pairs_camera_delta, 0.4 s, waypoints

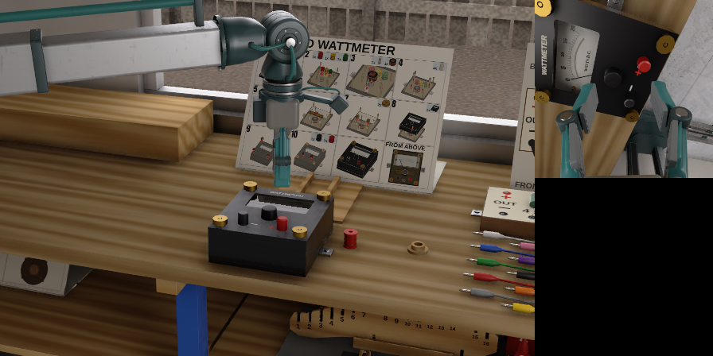R 23 -10 1471, -1 93 37, 3 37 -93, 56. Base. Camera 702, 1 -93 -38

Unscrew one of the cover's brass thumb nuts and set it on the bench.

position x=+45 y=-15 z=+54 rotation rx=-0.2 ry=+52.2 rz=+21.2 grip=-17
